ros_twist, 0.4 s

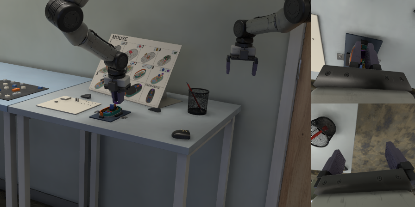R 54 -265 197, 0 0 -100, -43 -90 0, 94. L 215 201 53, 14 -14 -98, -71 -71 0, 13. Base. Camera -1479 734 542, 89 -37 -27, -36 -93 6

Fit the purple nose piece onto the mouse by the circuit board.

right_twist: {linear: {x: 0.000, y: 0.000, z: 0.000}, angular: {x: 0.00, y: 0.00, z: 0.00}}
right_gripper: {position: 0.094}
left_twist: {linear: {x: -0.002, y: 0.001, z: -0.028}, angular: {x: 0.00, y: 0.00, z: 0.00}}
left_gripper: {position: 0.000}
cmd_vel: {linear: {x: 0.000, y: 0.000}, angular: {z: 0.000}}
